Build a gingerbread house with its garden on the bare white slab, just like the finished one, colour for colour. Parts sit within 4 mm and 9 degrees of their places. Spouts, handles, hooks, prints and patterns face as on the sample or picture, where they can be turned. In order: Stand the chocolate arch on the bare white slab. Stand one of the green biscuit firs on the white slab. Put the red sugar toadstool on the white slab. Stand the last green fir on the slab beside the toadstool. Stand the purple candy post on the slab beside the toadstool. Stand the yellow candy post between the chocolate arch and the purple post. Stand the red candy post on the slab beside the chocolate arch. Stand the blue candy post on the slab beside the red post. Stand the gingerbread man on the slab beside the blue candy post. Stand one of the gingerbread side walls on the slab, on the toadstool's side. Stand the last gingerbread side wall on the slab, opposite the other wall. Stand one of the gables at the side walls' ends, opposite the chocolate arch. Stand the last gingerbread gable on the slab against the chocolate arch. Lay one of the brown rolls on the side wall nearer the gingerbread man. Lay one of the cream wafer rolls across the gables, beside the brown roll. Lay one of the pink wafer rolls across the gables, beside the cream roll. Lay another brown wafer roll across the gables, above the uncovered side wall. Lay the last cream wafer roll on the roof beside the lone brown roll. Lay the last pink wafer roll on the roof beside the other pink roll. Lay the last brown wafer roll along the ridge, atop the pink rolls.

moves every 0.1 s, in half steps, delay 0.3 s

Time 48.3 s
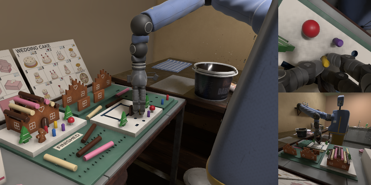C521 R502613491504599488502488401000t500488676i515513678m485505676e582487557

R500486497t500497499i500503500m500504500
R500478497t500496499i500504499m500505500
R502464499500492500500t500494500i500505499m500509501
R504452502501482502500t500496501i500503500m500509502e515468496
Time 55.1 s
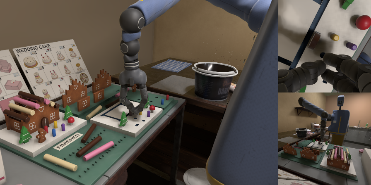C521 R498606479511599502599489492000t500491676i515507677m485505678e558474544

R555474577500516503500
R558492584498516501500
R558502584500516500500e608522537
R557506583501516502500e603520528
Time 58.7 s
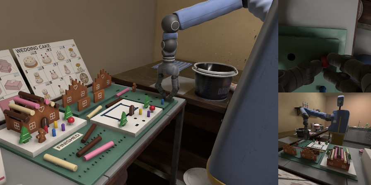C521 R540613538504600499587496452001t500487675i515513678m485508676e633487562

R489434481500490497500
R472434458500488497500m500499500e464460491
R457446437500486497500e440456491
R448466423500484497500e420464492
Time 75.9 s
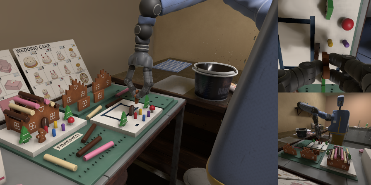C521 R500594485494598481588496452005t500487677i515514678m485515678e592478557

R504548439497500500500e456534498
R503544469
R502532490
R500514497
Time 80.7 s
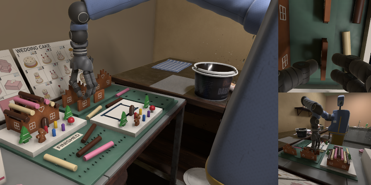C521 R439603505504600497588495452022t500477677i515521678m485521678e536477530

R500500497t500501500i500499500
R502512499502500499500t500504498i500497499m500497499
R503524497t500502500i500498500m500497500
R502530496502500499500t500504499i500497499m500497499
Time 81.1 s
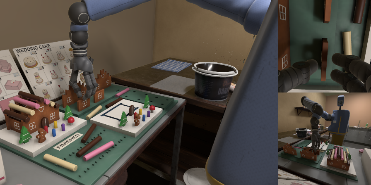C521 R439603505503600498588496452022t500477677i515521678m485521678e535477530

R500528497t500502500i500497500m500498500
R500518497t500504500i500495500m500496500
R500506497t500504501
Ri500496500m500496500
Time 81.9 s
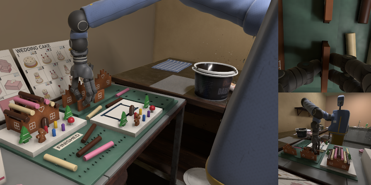C521 R439611505504600499587496452008t500484677i515515678m485515678e533482530

R500492497t500512495i500493497m500494497
R500484497t500515494i500490496m500490496
R500470497i500490496
R503462497500502500500
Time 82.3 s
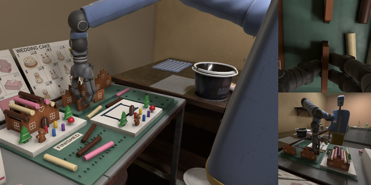C521 R439611505504600499587496452006t500485676i515513678m485514678e533482530

R513468500500514500500t500512495
R524478501500524500500e519496513
R534484503500532500500e528500521
R541486502499536498500e535508528
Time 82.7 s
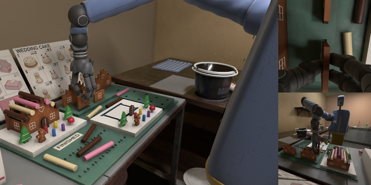C521 R439605505504600498587496450004t500487676i515513678m485514677e534479530

R545490504499538498500e539508530
R545492504500538500500e539510530
R544492502502538499500
R545494504502538499500
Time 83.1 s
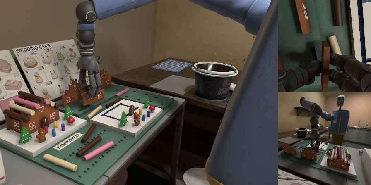C521 R447602506503600497571495430004t500487676i515513678m485514677e542478535

R545496504499538498500
R545494504499538498500
R545494504500536500500
R545496501500536500500
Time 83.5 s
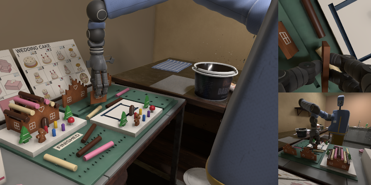C521 R457601508502600497548496412004t500487676i515513678m485514677e551480542

R544496502500538500500e542508522
R545494504499538498500e541488515
R545494504499538498500e539476509
R545496504500538500500e539488512
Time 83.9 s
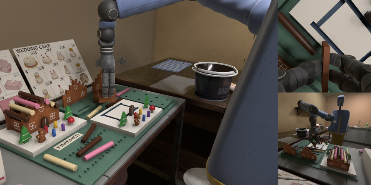C521 R467601509501600496521496402004t500487676i515513678m485514677e561482548

R545498501500538500500
R545498504499536498500
R544500505499536498500
R544502502500536500500
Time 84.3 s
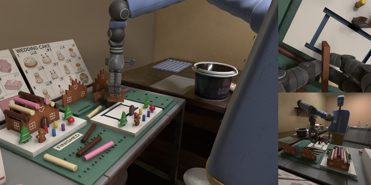C521 R477600510500600496492496400004t500487676i515513678m485514677e571479551

R541506502500536500500
R533508501502532499500e529512512
R520514499500520497500e514510507
R506518498499508498500e504514505
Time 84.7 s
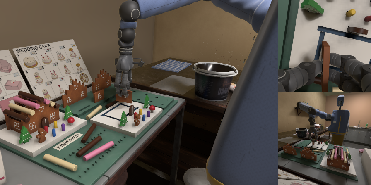C521 R487602511498600496461495408004t500487676i515513678m485514677e583483556

R502512499500502500500
hold
R500496497
hold
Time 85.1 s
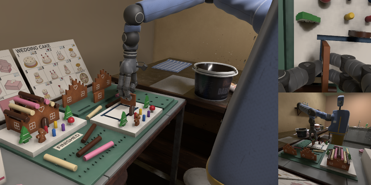C521 R490605511499600496452496412004t500487676i515513678m485514677e584484557

hold
R500500500497504500500t500511495i500489495m500490496
R501504502494506500500
R501504502
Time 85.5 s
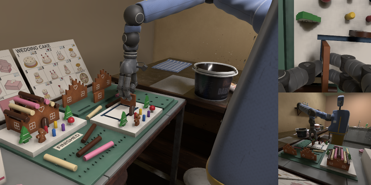C521 R490605512498600496453496412004t500487676i515513678m485514677e584484557

R500502500
R500504497500502500500
R502508496
R500510497500500500500
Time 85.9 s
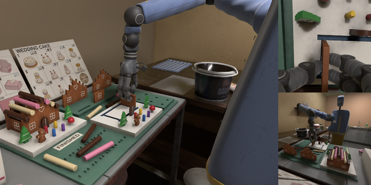C521 R490606512498600494450494414004t500486676i515513678m485514677e586486558

R500510497
R500508497
R500504497
hold
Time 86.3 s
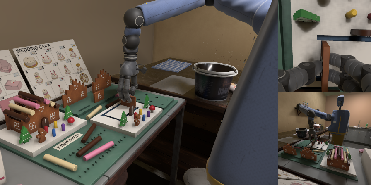C521 R490609512498600493450493414004t500486676i515513678m485514677e585487558

hold
Rt500509497i500492497m500492497
R500496497t500503499i500497499m500497499
R500494497t500499500i500501500m500501500
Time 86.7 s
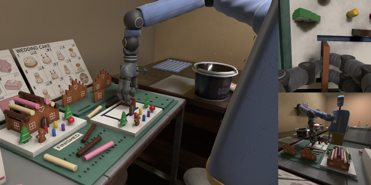C521 R490610512498600493450493414004t500486676i515513678m485514677e585488558

R500492497t500498500i500502500m500502500
R500486497t500497500i500503500m500503500
R500480497500498500500t500497500i500504500m500504500
R499478498500492500500m500503500
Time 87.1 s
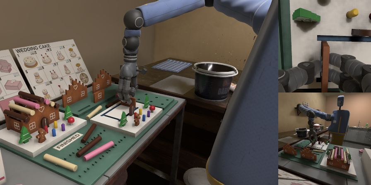C521 R490609512498600493450493414008t500485677i515514678m485515678e585488558

R494478500500484500500t500497500
R487478503500474500500
R478478508501466502500t500496500i500503500m500503500e481480490
R472480510501464502500i500503500
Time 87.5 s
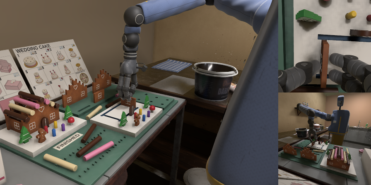C521 R490606512498600493453493412014t500482677i515518678m485518678e586486558

R469482510501464502500
R471488512503464500500
R469490513503464500500t500499500i500501500
R469490513500464500500
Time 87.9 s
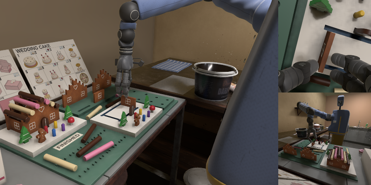C521 R485602515500600493477493403020t500478677i515520678m485521678e582482556

R468490512501464502500e473488486
R468492512501464502500e471486485
R468492512501464502500
R469494513501464502500
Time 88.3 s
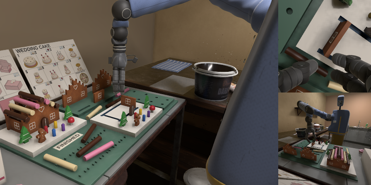C521 R478600518502600494505493400022t500477677i515521678m485521678e576480553

R469496513501464502500
R469496513501466502500
R469494513501466502500
R468494512501464502500
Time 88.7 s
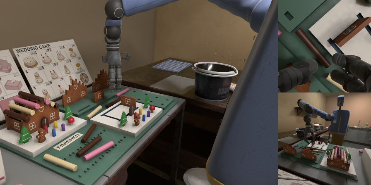C521 R471599522502600494532494406022t500477677i515522678m485521678e569476550

R468496512501464502500e465490480
R466498513501464502500
R468498512501464502500
R468498512503464503500
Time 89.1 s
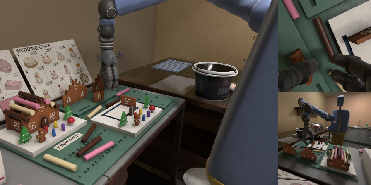C521 R464599525503600495557494418022t500477677i515522678m485521678e563475547

R469500513503464503500
R472504510501466502500
R478508508501472502500
R488514505501482502500
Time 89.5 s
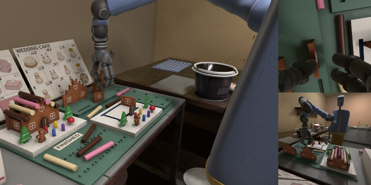C521 R456599528503600497577495437022t500477677i515522678m485521678e556472542

R497516500501492502500
R500510497
hold
hold
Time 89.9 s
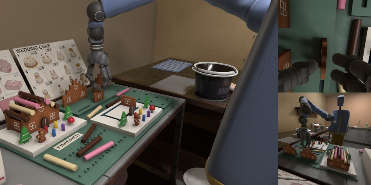C521 R452602531504600497587496452022t500477677i515522678m485521678e551473539

R502510496502500499500t500503500i500497500m500497500
R502526496502502496500t500504499i500497499m500498500e478516493
R500532497t500502500i500498500
R499528498t500504499i500497499m500498500
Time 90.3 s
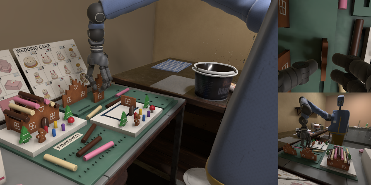C521 R453604530504600498588496452021t500477677i515521678m485521678e550474540

R502516499t500503500i500498500m500498500
R503504497t500504500i500496500m500496500
R502498496t500504500i500496500m500496500
Rt500504500i500496500m500496500
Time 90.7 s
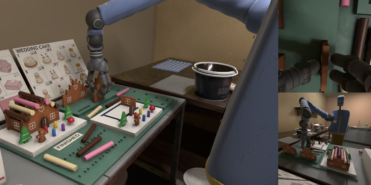C521 R452611530505600498587495451015t500481676i515518678m485519678e548477539

Rt500504500i500496500m500496500
R499498498t500499500i500499500m500496500
Rt500503499i500498499m500498499
R500492497t500508496i500494497m500495497
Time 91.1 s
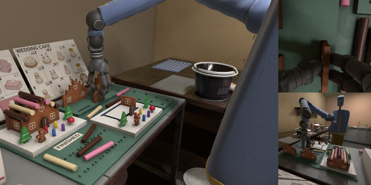C521 R453611530505600498587495451008t500485676i515515678m485515678e548477539

R502484496t500514494i500491496m500492496
R500470497
R502462496501502502500
R505466488500512500500
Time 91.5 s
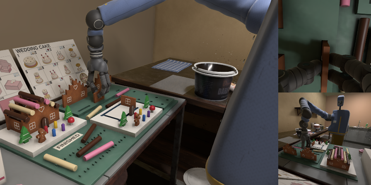C521 R453610530505600498587495451005t500486676i515513677m485514677e548477539

R511476475500524500500
R514484464500532500500
R518488459500536500500e509506508
R516490455499538498500
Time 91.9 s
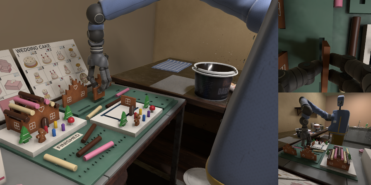C521 R454603528504600498582496443005t500486676i515513677m485514677e551474540

R518490453499538498500
R519492455500538500500
R519494455500538500500
R518494456499538498500
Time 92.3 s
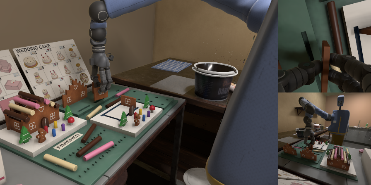C521 R457602520504600497566495425005t500486676i515513677m485514677e553474541

R516494455499538498500e506510508
R518494453500536500500e505510506
R521496453500538500500e506512508
R519496455499538498500
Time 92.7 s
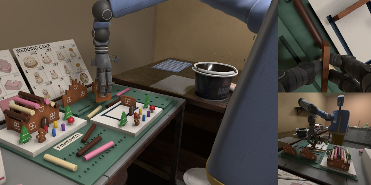C521 R461601511503600496541496409005t500486676i515513677m485514677e556477544

R518494456499538498500
R516496455500538500500
R516496455498536501500
R518496453498538501500
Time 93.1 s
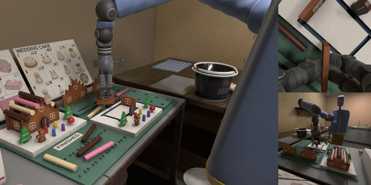C521 R465600501502600496513496401005t500486676i515513677m485514677e557478545

R519498455499538498500e500510503
R521500453499538498500
R518502453500538500500
R516506460500534500500
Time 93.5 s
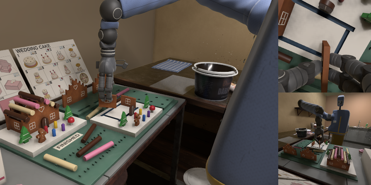C521 R468600491499600496484496401005t500486676i515513677m485514677e558481546

R513510466499530498500
R507514478499520498500
R504518489500510500500
R502512496
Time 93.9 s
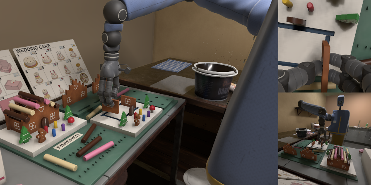C521 R472602483498600496458495409004t500486676i515513677m485514677e557483546

hold
hold
hold
R501498502499500498500
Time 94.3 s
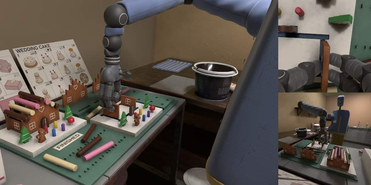C521 R473605481498600496452495413004t500486676i515513677m485514677e556486547

R503500503497502500500
R501502502
R502502499
R500502497
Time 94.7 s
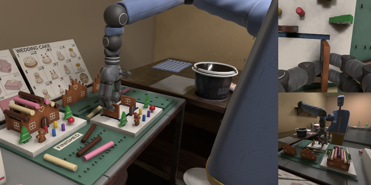C521 R473605481498600495452495413004t500486676i515513677m485514677e556487547

R500504497
R500506497e496504498
R500508497e496504498
R500508497
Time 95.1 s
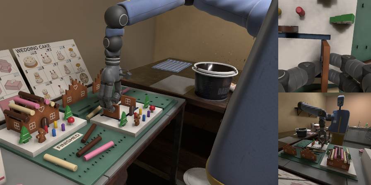C521 R473606482498600494451494413004t500486676i515513677m485514677e557488548

R502510496
R500508497
R500506497
hold
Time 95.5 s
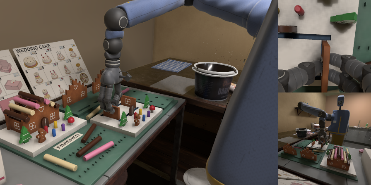C521 R473609482498600494451494413004t500486676i515513677m485514677e556489548

hold
hold
Rt500509497i500494498m500494498
R500496497t500503499i500498499m500498499
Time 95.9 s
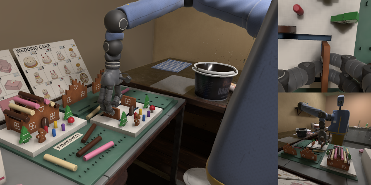C521 R473610481498600494451494413004t500486676i515513677m485514677e556489548

R500494497t500499500i500501500m500501500
R500492497t500498500i500502500m500502500
R500486497t500497500i500503500m500503500
R500480497500498500500t500497500i500503500m500503500
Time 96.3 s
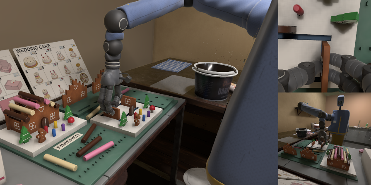C521 R473610481498600494451494413006t500486676i515514677m485514677e556489548

R502476499499492498500i500502500m500502500
R500474500497484500500t500497500i500502500
R498468504494476500500m500501500
R498464510493468498500t500498500
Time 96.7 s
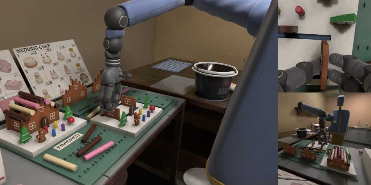C521 R473607481498600494452494412012t500483676i515517678m485517677e557488548

R496466517493466498500i500501500m500502500e513478500
R495470525493466498500t500499500e512478498
R495478531493466498500
R493486535493466498500
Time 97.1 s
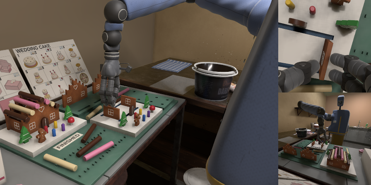C521 R473600483501599490471490405016t500480676i515518678m485518677e559485548

R494496536493464498500
R493500538493464498500
R493502538494466500500
R494506536494466500500
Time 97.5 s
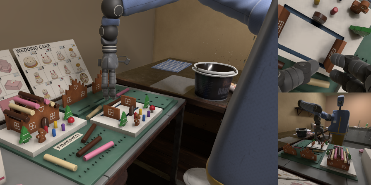C521 R472596491506599485496485401017t500479676i515519678m485520678e562481548

R494508536493466498500e484494490
R493510535493466498500
R493510535494466500500
R494510534494466500500
